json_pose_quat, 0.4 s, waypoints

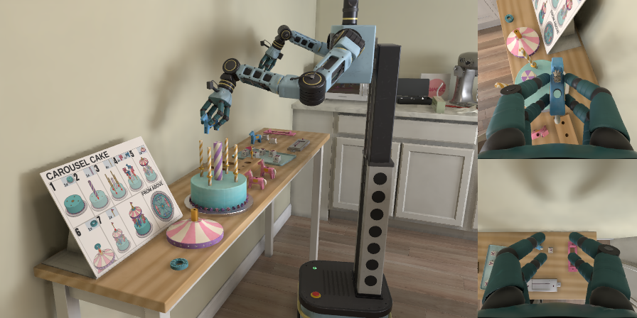R 447 -453 1244, 49 -13 -86, -26 -97 0, 34, tips 19 -25 131, 19 25 131, -19 25 131, -19 -25 131. L 559 452 1139, 31 50 -81, 85 -53 0, 18, tips 19 17 131, 19 -17 131, -19 -15 131, -19 15 130. Base. Camera 235 1983 1483, 14 -95 -29, -99 -14 0
{"right": {"position": [0.447, -0.453, 1.244], "rotation": [0.035, 0.958, -0.124, 0.258], "gripper": 0.034, "thumb": [0.019, -0.025, 0.131], "index": [0.019, 0.025, 0.131], "middle": [-0.019, 0.025, 0.131], "ring": [-0.019, -0.025, 0.131]}, "left": {"position": [0.559, 0.452, 1.139], "rotation": [0.150, -0.833, -0.459, -0.269], "gripper": 0.018, "thumb": [0.019, 0.017, 0.131], "index": [0.019, -0.017, 0.131], "middle": [-0.019, -0.015, 0.131], "ring": [-0.019, 0.015, 0.130]}, "base": [0.000, 0.000, 0.000]}

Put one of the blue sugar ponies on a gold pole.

{"right": {"position": [0.447, -0.452, 1.243], "rotation": [0.034, 0.958, -0.124, 0.258]}, "left": {"position": [0.587, 0.501, 1.125], "rotation": [0.188, -0.758, -0.574, -0.247], "gripper": 0.014, "thumb": [0.019, 0.015, 0.131], "index": [0.019, -0.016, 0.130], "middle": [-0.019, -0.016, 0.130], "ring": [-0.019, 0.016, 0.130]}}
